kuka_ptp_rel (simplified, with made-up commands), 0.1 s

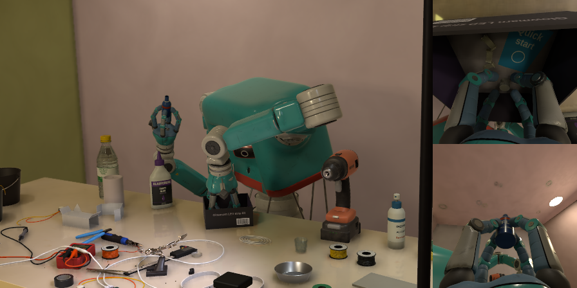R joints 11 -1 -14 132 142 -46 62, 335 -110 886, 8 44 90, 57 72 -40, 21, tips 0 -16 123, 18 0 123, 0 19 122, -17 0 123. L joints 116 99 -110 134 -69 65 71, 343 311 660, -15 -21 -97, 90 36 -22, 30, tips 0 21 122, 23 0 123, 0 -23 123, -23 0 123. Torso joints 143. Camera 1139 1988 1238, -41 -89 -21, -90 43 -4

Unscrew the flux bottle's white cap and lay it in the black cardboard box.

R: GRIP(6.9)
L: PTP_REL {A1 0.56, A2 0.38, A3 0.53, A4 0.06, A5 0.71, A6 0.88, A7 -0.01}
L: GRIP(33.5)
